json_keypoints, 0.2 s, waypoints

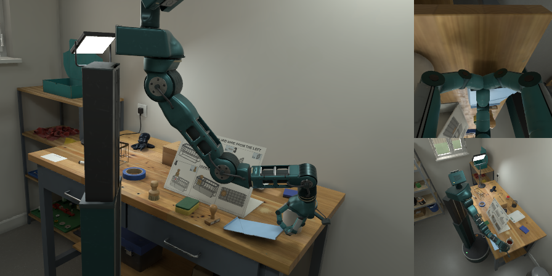R 524 -117 55, -34 14 -93, -89 -36 28, 0, tips 0 -6 137, 5 3 138, -10 6 136. Base. Camera 64 -1177 704, 14 95 -28, 99 -12 7
{"arm": {"points": [565.2, -133.5, 166.5, 533.1, -113.2, 52.2, 515.2, -120.3, 57.7], "thumb": [0.0, -6.2, 137.0], "index": [5.0, 2.9, 138.0], "middle": [-9.9, 5.7, 136.0]}, "base": [0.0, 0.0, 0.000]}

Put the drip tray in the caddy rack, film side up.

{"arm": {"points": [576.7, -139.1, 188.2, 535.9, -111.7, 77.9, 513.0, -121.2, 87.2], "thumb": [0.0, 8.2, 125.1], "index": [-16.0, -9.1, 117.0], "middle": [8.3, -4.9, 119.9]}, "base": [-0.1, 0.0, 0.000]}
